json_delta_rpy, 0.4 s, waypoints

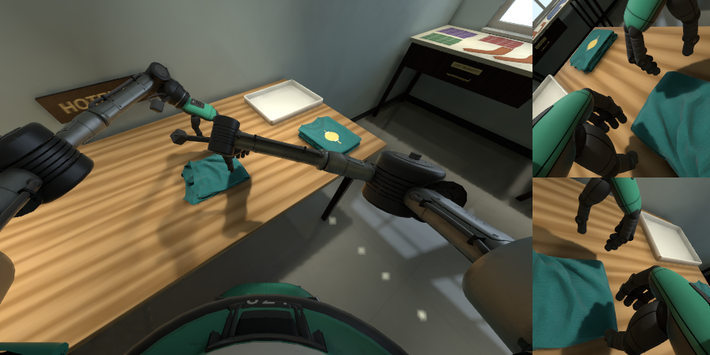R 492 105 903, 1 6 -100, 100 -3 1, 42, tips 15 18 124, 21 75 125, 4 75 126, -13 76 122, -28 77 110. L 606 194 904, -5 0 -100, -12 99 1, 41, tips 15 -19 124, 21 -75 125, 4 -75 125, -13 -76 122, -27 -78 109. Base. Head 0 48. Camera 117 0 1322, 60 0 -80, 0 -100 0

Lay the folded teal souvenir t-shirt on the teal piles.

{"right": {"position": {"x": 12.1, "y": -22.4, "z": -18.4}, "rotation": {"roll": 1.6, "pitch": 3.8, "yaw": -27.4}, "thumb": {"thumb_x": 0.1, "thumb_y": -0.3, "thumb_z": 0.0}, "index": {"index_x": 0.0, "index_y": -0.5, "index_z": 0.0}, "middle": {"middle_x": 0.0, "middle_y": -0.8, "middle_z": -0.1}, "ring": {"ring_x": 0.0, "ring_y": -0.4, "ring_z": 0.0}, "little": {"little_x": 0.1, "little_y": -0.6, "little_z": 0.0}}, "left": {"position": {"x": 1.4, "y": -50.1, "z": -19.4}, "rotation": {"roll": 2.1, "pitch": 2.1, "yaw": 0.0}, "thumb": {"thumb_x": -0.1, "thumb_y": 0.2, "thumb_z": 0.0}, "index": {"index_x": 0.0, "index_y": 0.6, "index_z": 0.0}, "middle": {"middle_x": 0.1, "middle_y": 0.6, "middle_z": -0.1}, "ring": {"ring_x": 0.0, "ring_y": -0.1, "ring_z": 0.0}, "little": {"little_x": 0.0, "little_y": 0.1, "little_z": 0.0}}, "base": {"forward": -0.1, "left": 0.1, "turn_left": 0.0}}
